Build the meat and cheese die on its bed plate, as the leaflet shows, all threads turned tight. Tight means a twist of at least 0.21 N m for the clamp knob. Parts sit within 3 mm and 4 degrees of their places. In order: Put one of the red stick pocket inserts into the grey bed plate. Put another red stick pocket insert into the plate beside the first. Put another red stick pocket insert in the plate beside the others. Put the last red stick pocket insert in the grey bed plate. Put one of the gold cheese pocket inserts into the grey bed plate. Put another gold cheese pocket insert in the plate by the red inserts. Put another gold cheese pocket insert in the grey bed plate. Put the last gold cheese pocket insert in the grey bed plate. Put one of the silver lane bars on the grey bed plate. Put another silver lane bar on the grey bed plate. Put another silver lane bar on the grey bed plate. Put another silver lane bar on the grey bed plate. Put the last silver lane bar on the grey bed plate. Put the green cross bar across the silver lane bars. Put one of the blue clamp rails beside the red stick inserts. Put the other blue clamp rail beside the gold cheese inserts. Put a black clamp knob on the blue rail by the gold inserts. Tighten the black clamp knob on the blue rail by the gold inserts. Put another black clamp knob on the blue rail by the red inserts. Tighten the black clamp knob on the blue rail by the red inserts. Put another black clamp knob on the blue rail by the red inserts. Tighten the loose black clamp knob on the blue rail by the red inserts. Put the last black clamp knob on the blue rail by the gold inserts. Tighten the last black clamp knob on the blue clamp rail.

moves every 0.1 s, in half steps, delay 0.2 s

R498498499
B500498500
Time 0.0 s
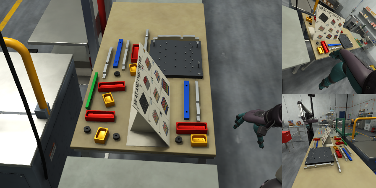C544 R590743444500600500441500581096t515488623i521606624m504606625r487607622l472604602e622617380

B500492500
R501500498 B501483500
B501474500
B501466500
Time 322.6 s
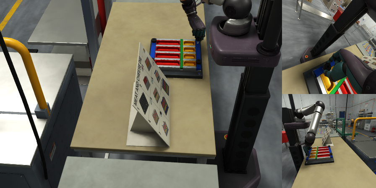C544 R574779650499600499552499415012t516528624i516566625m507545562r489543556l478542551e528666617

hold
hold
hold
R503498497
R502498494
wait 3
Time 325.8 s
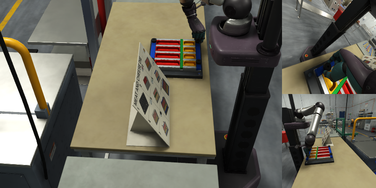C544 R573783650498600498552500415016t516526624i515569625m507545562r489543556l478542551e529668619

Ri499500500m500500506r501497505l501499503
R505498494m500500506r500498506l501499506
R509498487503500497500t499501500m500500505r500499505
R516498482504500495500l501499504
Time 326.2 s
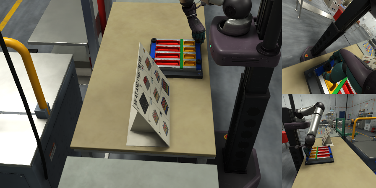C544 R573783650498600498552500415024t516520624i516574625m507544569r490541560l478540554e529668619

R525500484r500500502l500500502
R531500490m500500501l500500501
R535500488t501504500
R533500481
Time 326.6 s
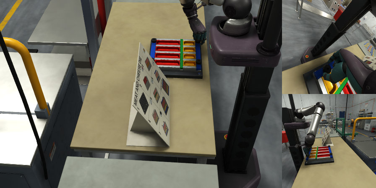C544 R575783649500600500552500415026t514518624i515573625m507544573r490540566l479539559e528668617

R525500471t503510500
R513500464t501512500
R499500462t499513499
R484500467t496511499
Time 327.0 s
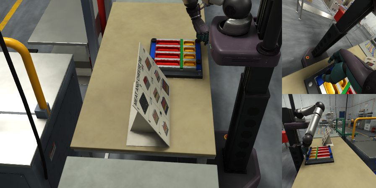C544 R580783647500600501552501415030t517513625i515573625m507544574r490540566l478539559e529668618

R471500475t492509499
R467500487t490503499
R465500501t491497500
R468502515t492492501
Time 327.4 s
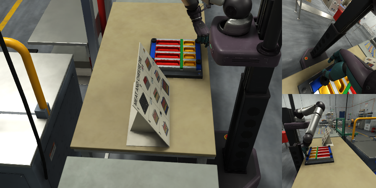C544 R579783642500600500552500414014t521530624i515573625m507544574r490540566l478539559e527666616

R479502527t495489501
R491502532t498486502
R505500537t501485502
R518500531t504487502
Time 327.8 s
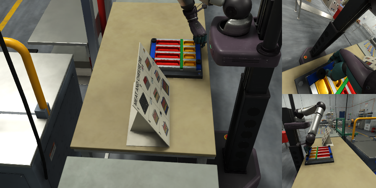C544 R574783642500600500552500415011t510532622i515573625m507544574r490540566l478539559e526667614

R528498522t507491501
R535500509t509496501
R535498496t509500501
R531500482t508504500
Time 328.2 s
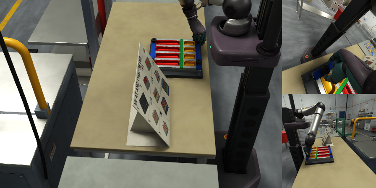C544 R575783648500600500552500415028t508515624i515573625m507544574r490540566l478539559e528668617

R521498473t504506500
R511500467t502509499
R499500465t500511499
R487500467t496512499
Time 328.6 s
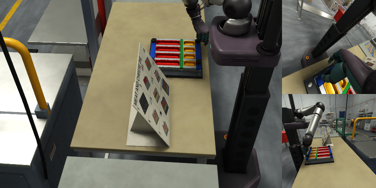C544 R580783647500600500552500415032t519511625i515573625m507544574r490540566l478539559e529668618

R474500475t493512499
R465500485t491508500
R460500500t489502500
R464502514t487495501
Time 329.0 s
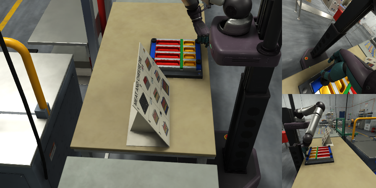C544 R580783642500600500551500414019t525524624i515573625m507544574r490540566l478539559e527667616

R473502527t488490501
R488502535t492485502
R502502537t497483502
R518502531t502485502
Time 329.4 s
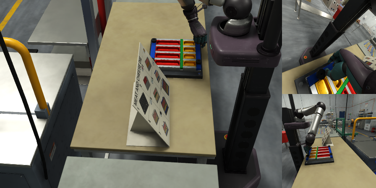C544 R574783642500600500552500414009t511534622i515573625m507544574r490540566l478539559e526667614

R528500522t506489502
R533500511t509494502
R535498496t510499501
R531498482t509504501e506492505
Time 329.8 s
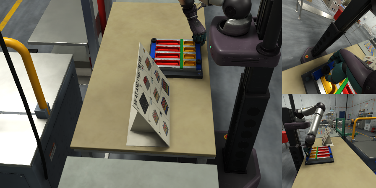C544 R575784648500600500552500415028t506515624i515573625m507544574r490540566l478539559e527669617

R521498473t505506500e500486497
R511500467t503510500e497488495
R499500465t500512499
R485500468t497513499
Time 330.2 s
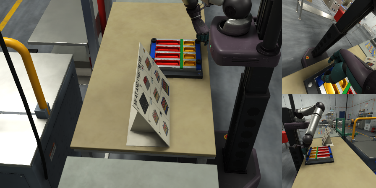C544 R580783647500600500552500415033t517510625i515573625m507544574r490540566l478539559e529668618

R471500475t493513498
R464500484
R460502500t489502499
R466502515t488495501
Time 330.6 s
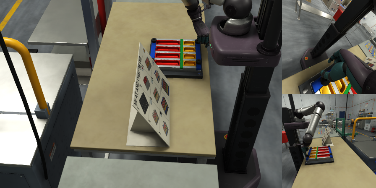C544 R580783642500600500551500414018t525525624i515573625m507544574r490540566l478539559e527667616

R476502527t490490502
R488502535t493486503
R502502537t498484503
R516502533t502485502
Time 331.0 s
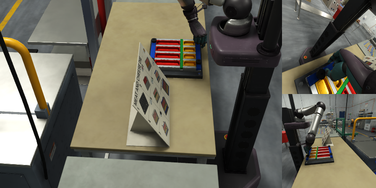C544 R574783642500600500552500414010t511534622i515573625m507544574r490540566l478539559e526667614

R528500522t506489501
R533500511t509494501
R534498495t510499501
R530498484t509503501
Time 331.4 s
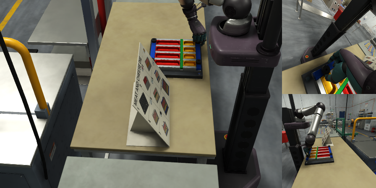C544 R575784648500600500552500415028t506515624i515573625m507544574r490540566l478539559e528669617

R522498472t508507500
R512500468t505511500
R499500465t502513499
R491500462t498514499
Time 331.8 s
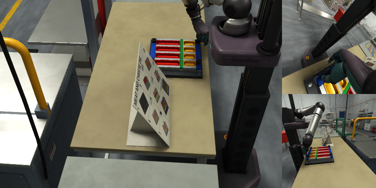C544 R580784647500600500552500415034t517509625i515573625m507544574r490540566l478539559e529668618

R493500457t494512499
R504500466t492508499
R524500503t490503499
R533500545t496498500
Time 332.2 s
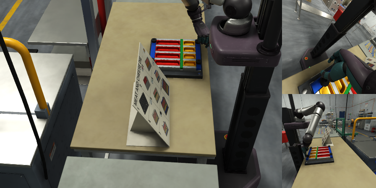C544 R580784641500600500551500414020t524524624i515573625m507544574r490540566l478539559e527667616

R515500574t498495501
R480500571
R445498542
R434498511
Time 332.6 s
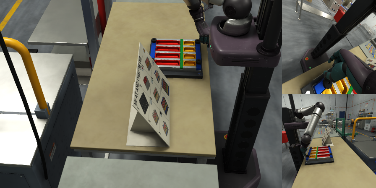C544 R583784645500600500552500415019t515524624i515573625m507544574r490540566l478539559e530669619

R451498495t500499500
R478498494
hold
hold
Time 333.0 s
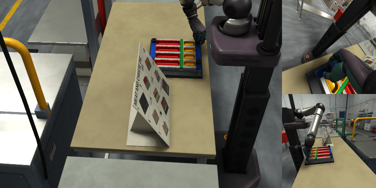C544 R574784650500600500552500415022t515521625i515573625m507544574r490540566l478539559e528670618

hold
Rt500504500i500497500
Rt500506500i500496500
Ri500496500
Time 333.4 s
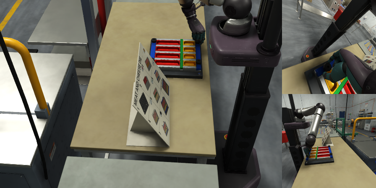C544 R574784650500600500552500415022t515521624i515573625m507544574r490540566l478539559e528670617

Rt500505500i500496500
Rt500499500i500496500
Rt501510497i501491498r500500499
Rt502524492i503479493m500500497r500500497l501500498
Rt504536485i505468486
Rt504535485i505468485m500500497r500500497l501500497
